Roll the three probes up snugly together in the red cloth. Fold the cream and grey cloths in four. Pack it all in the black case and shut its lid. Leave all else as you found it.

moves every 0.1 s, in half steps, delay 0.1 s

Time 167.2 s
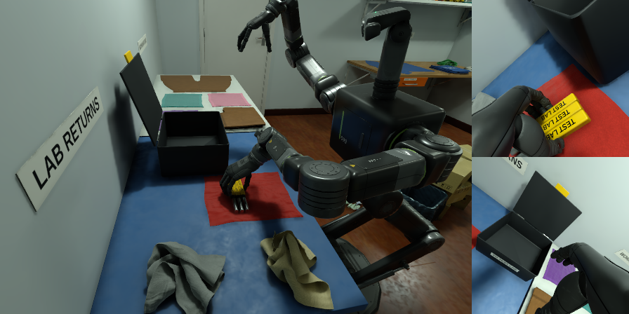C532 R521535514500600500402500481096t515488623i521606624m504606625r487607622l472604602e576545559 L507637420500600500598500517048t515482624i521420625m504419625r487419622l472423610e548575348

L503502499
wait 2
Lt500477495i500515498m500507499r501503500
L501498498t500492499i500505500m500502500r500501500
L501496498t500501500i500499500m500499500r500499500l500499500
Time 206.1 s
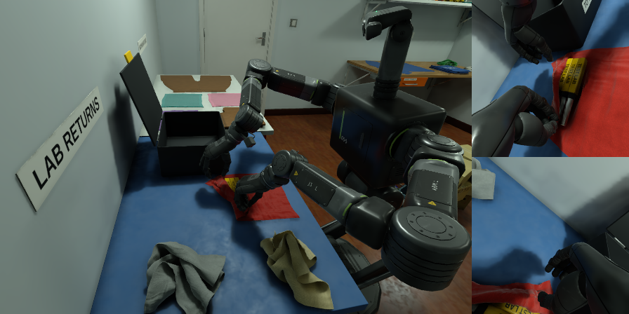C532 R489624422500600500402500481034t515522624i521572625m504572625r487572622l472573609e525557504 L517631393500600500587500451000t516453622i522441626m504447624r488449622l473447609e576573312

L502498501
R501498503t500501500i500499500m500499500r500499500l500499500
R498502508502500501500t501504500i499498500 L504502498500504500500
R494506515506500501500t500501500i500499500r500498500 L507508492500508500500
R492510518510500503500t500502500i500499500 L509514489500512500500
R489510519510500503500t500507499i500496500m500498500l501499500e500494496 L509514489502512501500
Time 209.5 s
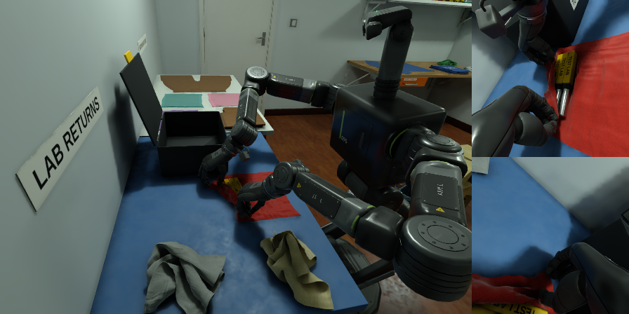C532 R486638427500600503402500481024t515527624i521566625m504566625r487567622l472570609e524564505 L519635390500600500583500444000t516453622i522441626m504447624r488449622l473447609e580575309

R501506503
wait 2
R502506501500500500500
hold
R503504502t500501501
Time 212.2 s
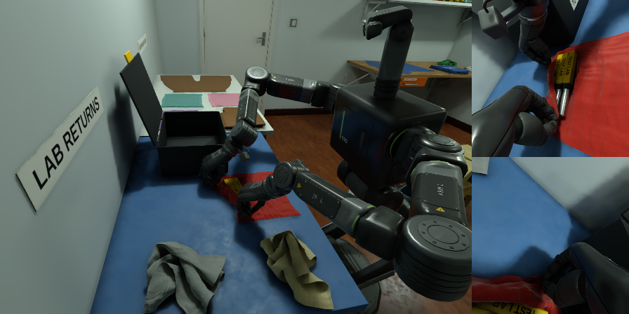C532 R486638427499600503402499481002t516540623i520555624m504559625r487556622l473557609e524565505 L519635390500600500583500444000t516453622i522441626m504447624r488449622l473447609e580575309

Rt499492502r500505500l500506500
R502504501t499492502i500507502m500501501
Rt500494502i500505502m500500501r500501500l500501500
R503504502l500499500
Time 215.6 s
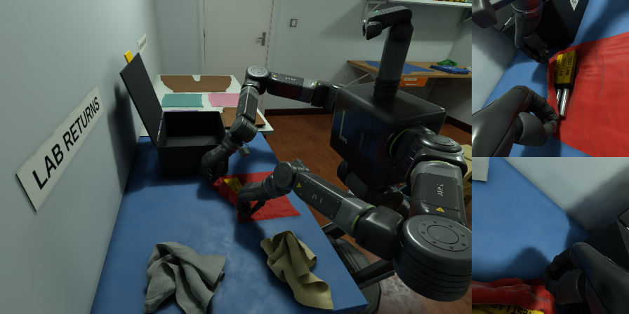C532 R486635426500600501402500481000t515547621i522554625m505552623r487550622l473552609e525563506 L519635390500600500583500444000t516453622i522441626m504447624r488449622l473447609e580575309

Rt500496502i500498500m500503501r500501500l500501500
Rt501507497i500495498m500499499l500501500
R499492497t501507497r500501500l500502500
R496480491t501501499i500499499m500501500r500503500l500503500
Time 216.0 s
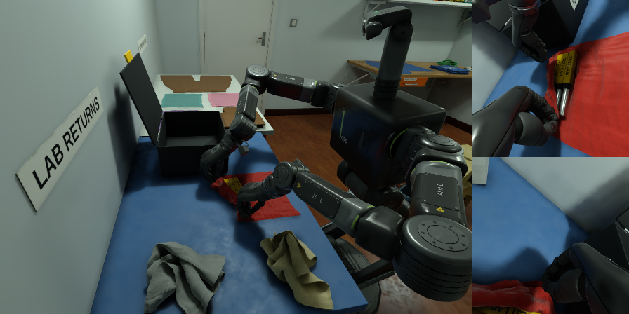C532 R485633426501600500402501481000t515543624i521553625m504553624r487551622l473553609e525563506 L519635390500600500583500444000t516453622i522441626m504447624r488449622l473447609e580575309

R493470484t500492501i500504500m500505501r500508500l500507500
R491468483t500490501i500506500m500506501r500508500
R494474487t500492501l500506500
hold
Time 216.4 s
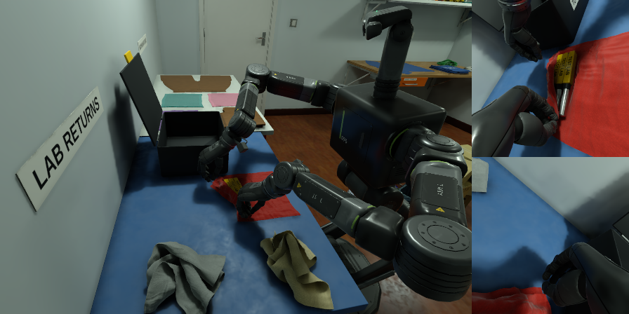C532 R484629424501600500402501481004t515538624i521557625m504557625r487558622l473559609e525561504 L519635390500600500583500444000t516453622i522441626m504447624r488449622l473447609e580575309

R501494498
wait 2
Rt500499501i500502501
Rt500489502i499513503m501494494r501496497l500499500
Rt500473503i497530503m502483475r502483483l504489494
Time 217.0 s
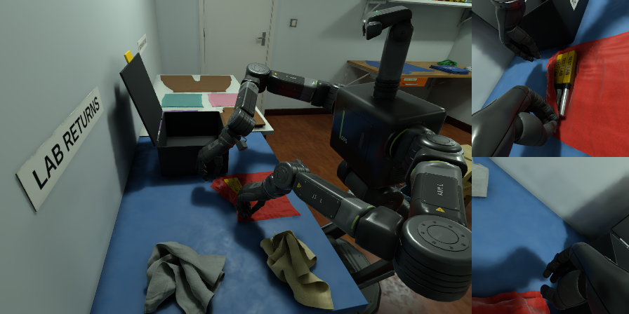C532 R484627423501600500402501481011t515534624i521560625m504559625r487560622l473562609e524561503 L519635390500600500583500444000t516453622i522441626m504447624r488449622l473447609e580575309

Rt500462499i496538498m502484459r503477462l507479478
Rt501466496i495531495m501494461r501488456l506479461
Rm501500478r500499465l502490463
Rr500504485
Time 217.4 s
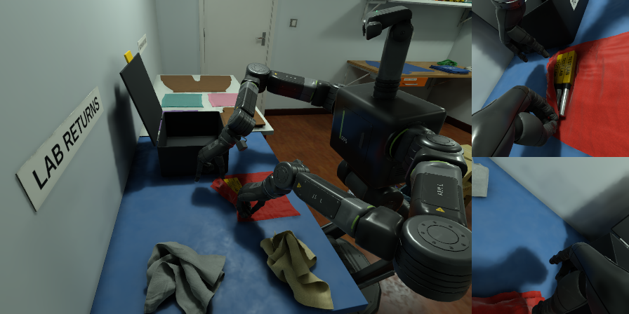C532 R484627423501600500402501481050t515503626i518594627m506541590r490538592l478543593e524561503 L519635390500600500583500444000t516453622i522441626m504447624r488449622l473447609e580575309

Rm500501496r500501495l499502491
Rr500500498l500501496
hold
Rl501500498
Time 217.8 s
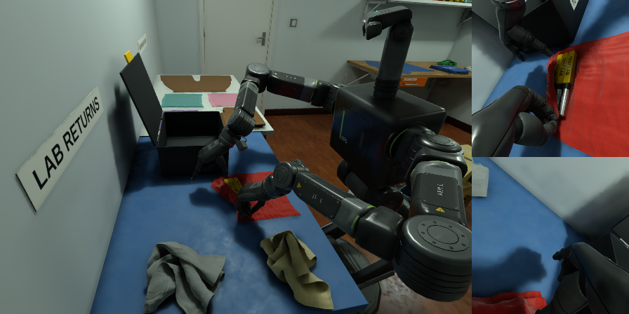C532 R484627423501600500402501481071t516488623i515606624m506544574r490540567l478539562e524561503 L519635390500600500583500444000t516453622i522441626m504447624r488449622l473447609e580575309

hold
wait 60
R503498502499514502500t500503501i500496501
R505498503499530502500t500506502i500497501
R507498504499538502500i500496501
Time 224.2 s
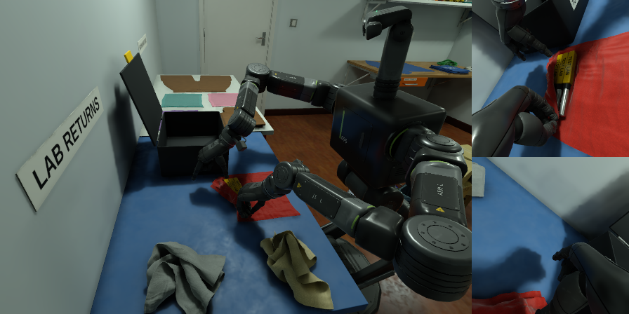C532 R484627423500600500401500484070t516489623i515605624m506544574r490540566l479539560e524561503 L519635390500600500583500444000t516453622i522441626m504447624r488449622l473447609e580575309

R507498504502540501500t500505501i500494501l500500499e496494467
R509498505502540501500t500510502i500488503m500500498r500500498l500500498e496492463
R507496504500540500500t500503499i500495500m500499500r500500499l500500499
R507498504500538500500i500498499m500500501
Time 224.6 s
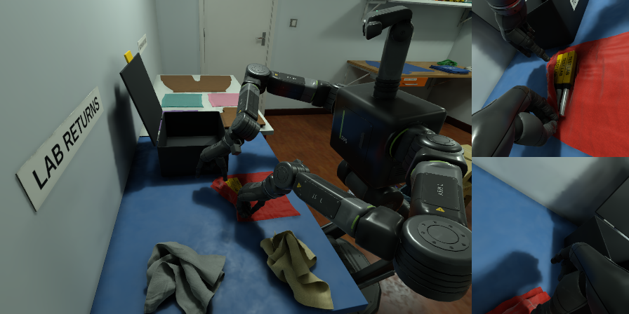C532 R485628423499600500401499510058t516497625i515596626m506544574r490540566l479539559e524560497 L519635390500600500583500444000t516453622i522441626m504447624r488449622l473447609e580575309

R507498504500538500500t499501499i499499499m500500501r500500501l500500501
R509498505500538500500t499504500i499497500
R507498504500540500500t500508500i500496500
R507500504500540500500t500504500
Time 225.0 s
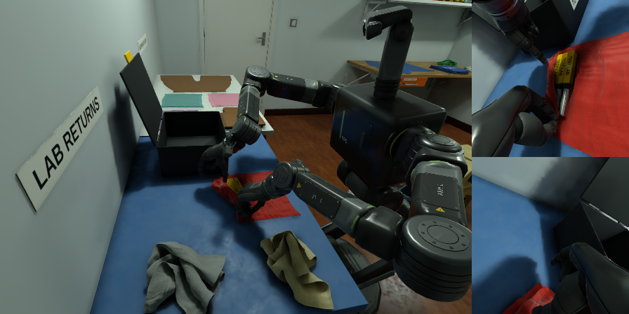C532 R486627424500600500408500539051t515501625i515591626m506544574r490540566l478539560e523561491 L519635390500600500583500444000t516453622i522441626m504447624r488449622l473447609e580575309

R507504504500540500500t500505500i500495500e499506467
R507504504500538500500t500504500
R506504506502538501500t500506500i500494500
R505504503500538500500t500503500i500497500
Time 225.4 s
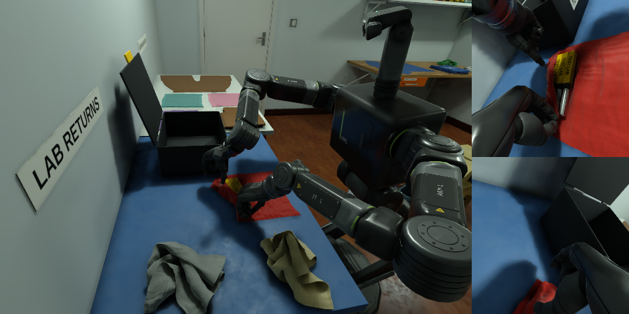C532 R487628424500600500421500562042t515508625i515586626m506544574r490540566l478539560e523562485 L519635390500600500583500444000t516453622i522441626m504447624r488449622l473447609e580575309

R505506503500538500500t500505500i500495500
R507506504500538500500t500503500
R506504506500540500500t500505500i500494500
R507504504500540500500i500495500e503510472
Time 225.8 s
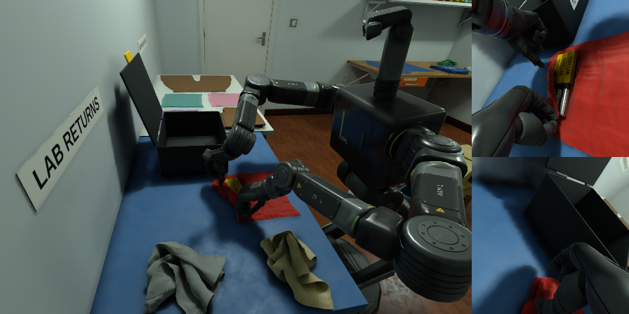C532 R488630425499600500440499580034t515513625i515580626m506544574r490540566l478539560e523565480 L519635390500600500583500444000t516453622i522441626m504447624r488449622l473447609e580575309

R505504503500536500500t500503500i500495500
R505502503500524500500t500503500i500496500
Rt500504500
Rt500504500
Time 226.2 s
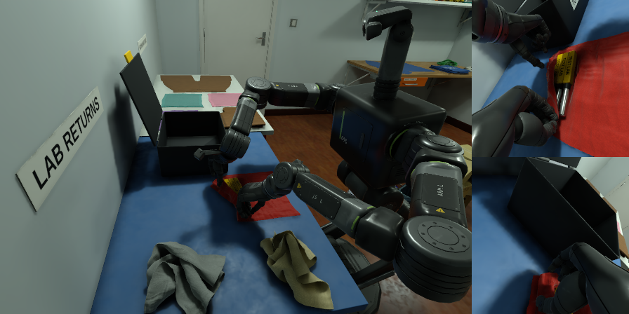C532 R489631425500600500458499591027t515517625i515575626m506544574r490540566l478539560e523567475 L519635390500600500583500444000t516453622i522441626m504447624r488449622l473447609e580575309

Rt500505499i500493499m500500499r500500499l501500499
Rt500502500i500499500m500500501r501500500l501500500
R502502501m500500501r500500501
R502510501r500500501
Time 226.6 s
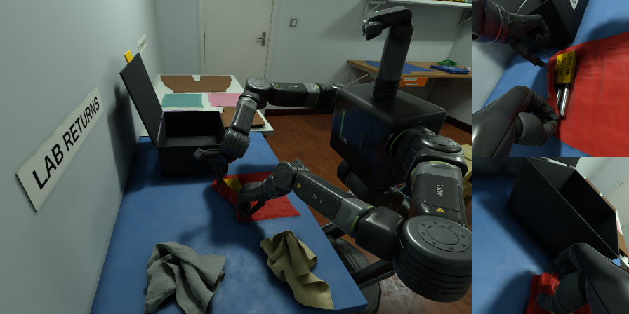C532 R489631425500600500458500591022t515521624i515572626m506543574r490540566l479539559e523567475 L519635390500600500583500444000t516453622i522441626m504447624r488449622l473447609e580575309

R503516502
R503518502
R503518502
R503520502
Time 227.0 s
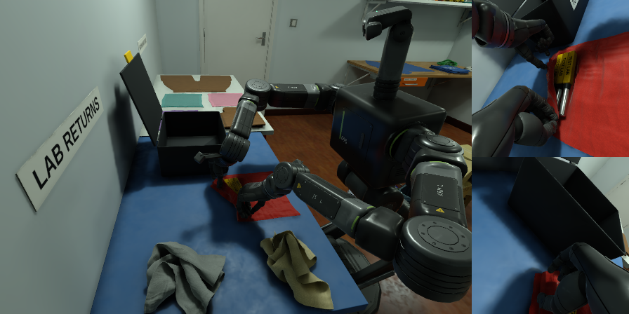C532 R489634425500600500458500591023t515520625i515573626m506543575r490540566l479539560e523569475 L519635390500600500583500444000t516453622i522441626m504447624r488449622l473447609e580575309

R503514502
R503508502
hold
hold
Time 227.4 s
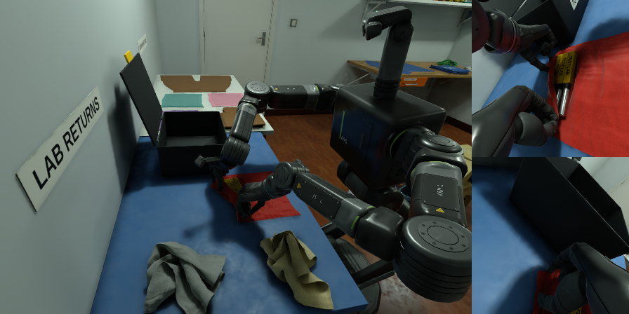C532 R489637425500600500458500591023t515520625i515573626m506543575r490540566l479539560e523571475 L519635390500600500583500444000t516453622i522441626m504447624r488449622l473447609e580575309

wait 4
R502502501
R502504501
R502506501
R501504503
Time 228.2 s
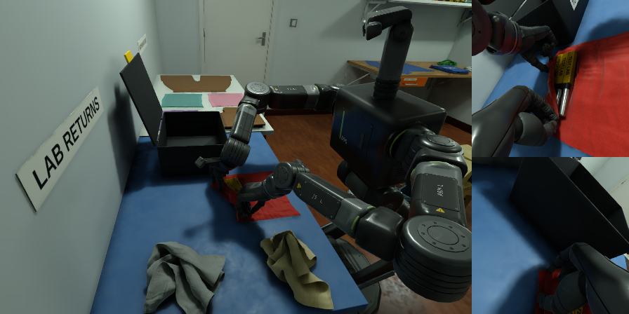C532 R489638425500600500458500591023t515520625i515573626m506543575r490540566l479539560e523572474 L519635390500600500583500444000t516453622i522441626m504447624r488449622l473447609e580575309

R502506504
R502506504
hold
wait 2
Ri499500499
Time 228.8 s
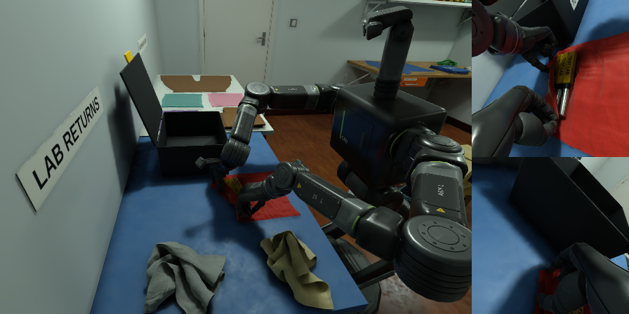C532 R489638425500600500458500591023t515520624i515573625m506544575r490540566l479539560e523572474 L519635390500600500583500444000t516453622i522441626m504447624r488449622l473447609e580575309

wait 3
Rt500501500i500499501
Rt501507499i501495500m500500499r500500499l500500499
Rt501514497i502488498m500500497r500500497l500500497
Rt501517496i502484496m500500497
R502504501t501513497m500500497r500500497l501500497
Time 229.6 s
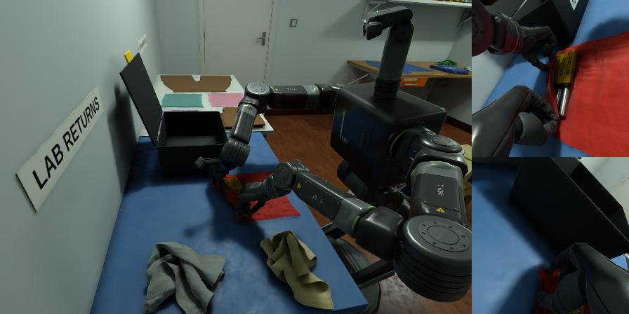C532 R489638425500600500458500591015t515526624i515569625m506543573r490540565l479539558e523572475 L519635390500600500583500444000t516453622i522441626m504447624r488449622l473447609e580575309

Rt500505499i500496499m500500497r500500497
R501502503t500501501i499502502m500500497r500500497l501501498
Rt500498501i499504502m500500497r500500497l500500498
R501504503t500498502i499504502m500500497l500500498
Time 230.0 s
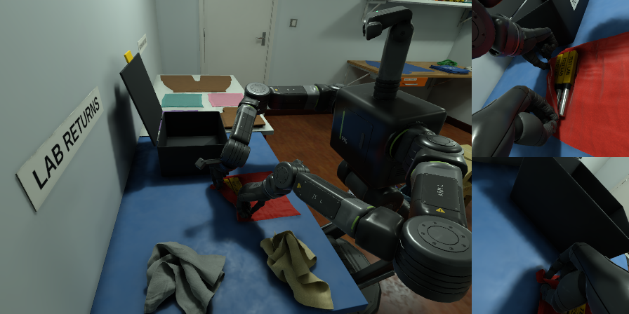C532 R489639425500600500458500591002t515535622i516559623m506544569r490540561l479540555e523572474 L519635390500600500583500444000t515453622i522441626m504447624r488449622l473447609e580575309

Ri499503501m500501498r500501499l500501499
R502506504l500501500
Rt500496501i499504501m500500502r500501501l500500501
R502506504t500492501i499506501m500501503r500500502l501498503
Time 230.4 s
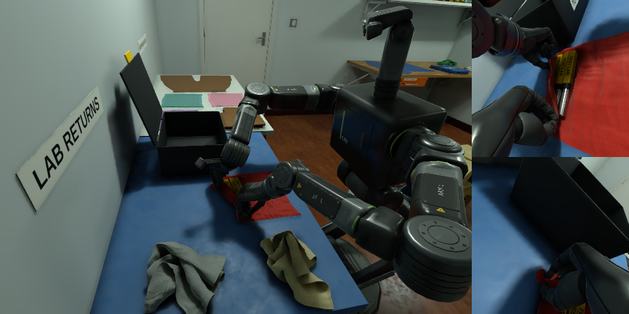C532 R489638425500600500458500591003t515534623i516561624m506544566r490541560l479541554e523572474 L519635390500600500583500444000t515453622i522441626m504447624r488449622l473447609e580575309

Rt500490501i499508501m500499507r500500506l501498503
R501504503t500491501l500498503
Rt500491501i499507501l500500502
Rt501494501i500505501
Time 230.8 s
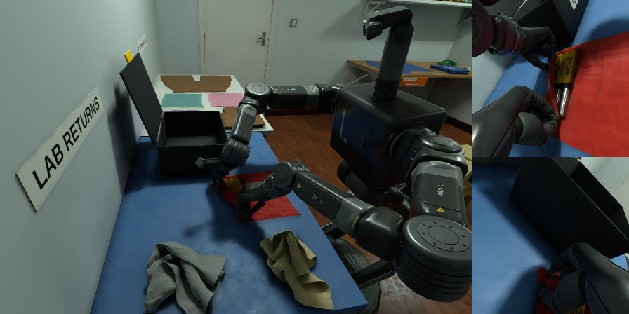C532 R489638425500600500458500591012t515528623i515566625m506543573r491540565l479538557e523572474 L519635390500600500583500444000t515453622i522441626m504447624r488449622l473447609e580575309

Rl500500501
Rt501503500i501499500l500501501
Rt501510498i501491498m500500498r499500498l500501499
Rt502517496i502485496m500500497r499500497l501500497
Rt501515496m500500497l501500497
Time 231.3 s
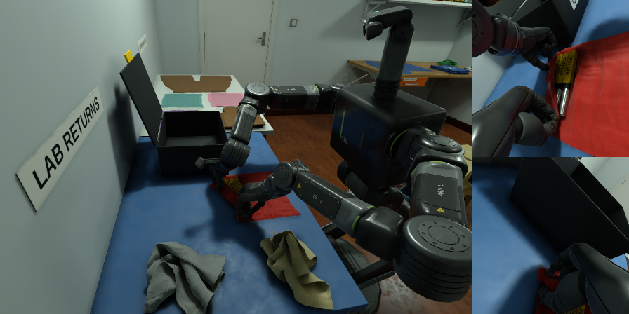C532 R489638425500600500458500591007t515531623i516563624m506543573r490541565l479539558e523572474 L519635390500600500583500444000t515453622i522441626m504447624r488449622l473447609e580575309

Ri501492498m500500497r500500497
Rt500504500i500499500m500500497r500500497l501501498
R502502504t500500501i499502501m500500497l500500498
R502504504t500498502i499504502m500500497r500500497l500500498
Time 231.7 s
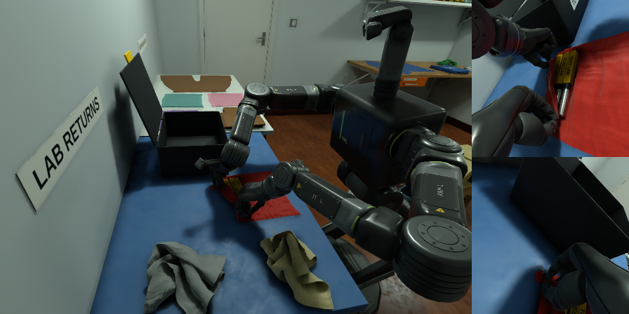C532 R489639425500600500458500591000t516539621i517555622m507543569r490540561l479540555e523572474 L519635390500600500583500444000t515453622i522441626m504447624r488449622l473447609e580575309

Rt500497502m500500497l500501498
Rt499496502i499504502m500501498r500501498l500501499
Rm500501500r500501500l500501500
Rt499495501i499504501m500500502r500500501l500500502
Rt499492502i499506502m500498504r500498503
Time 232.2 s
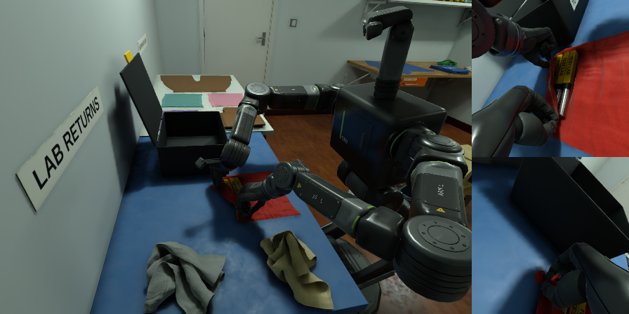C532 R489639425499600500458500591000t516539622i516557624m507544565r490541559l479540553e523572474 L519635390500600500583500444000t515453622i522441626m504447624r488449622l473447609e580575309

Rt499490502i499508502m500500507r500499506l500499505
R502504504i499508502
Rt500490502i499509502l501499504
Rt500491501i499508501m499500502r500500502
